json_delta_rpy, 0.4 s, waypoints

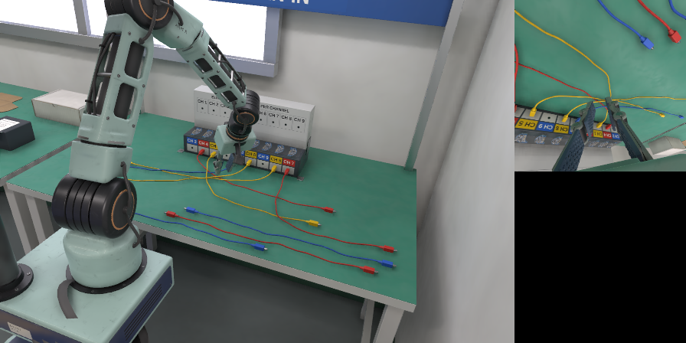R 529 -27 91, 35 36 -86, -72 69 -1, 26. Base. Camera -407 -434 674, 82 26 -50, 34 -94 6

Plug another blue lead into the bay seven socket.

{"arm": {"position": {"x": -83.9, "y": 14.4, "z": -12.5}, "rotation": {"roll": -0.1, "pitch": 0.2, "yaw": 26.1}}, "base": {"forward": 0.2, "left": 0.0, "turn_left": 0.0}}
